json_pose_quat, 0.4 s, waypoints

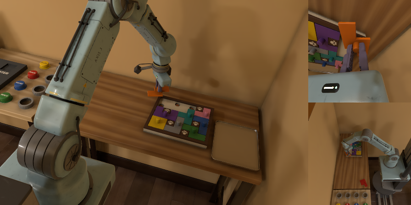R 592 -132 89, 0 1 -100, 82 58 1, 14. Base. Camera -249 -307 726, 74 16 -65, 28 -96 7
{"arm": {"position": [0.592, -0.132, 0.089], "rotation": [0.000, 0.459, 0.888, 0.004], "gripper": 0.014}, "base": [0.000, 0.000, 0.000]}

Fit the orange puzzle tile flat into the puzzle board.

{"arm": {"position": [0.577, -0.237, 0.088], "rotation": [0.000, 0.603, 0.798, 0.005], "gripper": 0.005}}
